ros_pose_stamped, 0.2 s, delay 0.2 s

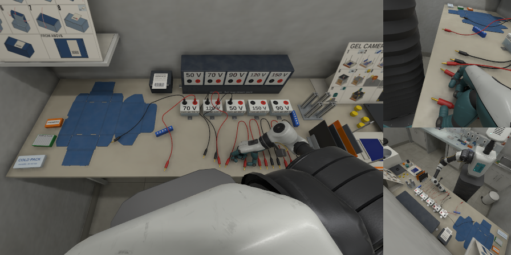R 177 -312 1, -38 28 -88, 58 81 0, 25, tips 16 19 107, 17 74 108, 6 43 74, -10 40 66, -21 39 59. Base. Head -20 60. Camera 53 -29 714, 46 -17 -87, -34 -94 0
pose: {position: {x: 0.1771, y: -0.3120, z: 0.0012}, orientation: {x: -0.297, y: -0.923, z: -0.076, w: 0.232}}
gripper: {position: 0.0248}
thumb: {thumb_x: 0.0165, thumb_y: 0.0189, thumb_z: 0.1066}
index: {index_x: 0.0167, index_y: 0.0740, index_z: 0.1078}
middle: {middle_x: 0.0060, middle_y: 0.0433, middle_z: 0.0740}
ring: {ring_x: -0.0099, ring_y: 0.0402, ring_z: 0.0659}
little: {little_x: -0.0213, little_y: 0.0388, little_z: 0.0594}
base: {forward: 0.0000, left: 0.0000, turn_left: 0.000}
head: {pan: -0.350, tilt: 1.051}

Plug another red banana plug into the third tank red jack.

pose: {position: {x: 0.1737, y: -0.3176, z: -0.0031}, orientation: {x: -0.296, y: -0.923, z: -0.076, w: 0.232}}
gripper: {position: 0.0168}
thumb: {thumb_x: 0.0162, thumb_y: 0.0222, thumb_z: 0.1069}
index: {index_x: 0.0178, index_y: 0.0655, index_z: 0.1078}
middle: {middle_x: 0.0058, middle_y: 0.0433, middle_z: 0.0740}
ring: {ring_x: -0.0099, ring_y: 0.0401, ring_z: 0.0659}
little: {little_x: -0.0211, little_y: 0.0388, little_z: 0.0595}
